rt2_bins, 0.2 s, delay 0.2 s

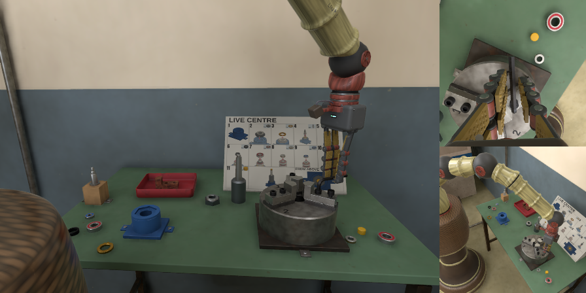R 593 -515 912, 0 0 -100, -81 -59 0, 17. Base. Camera -81 -373 1168, 93 22 -28, 23 -97 -1

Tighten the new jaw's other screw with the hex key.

0 128 128 128 128 128 128 255 128 128 128
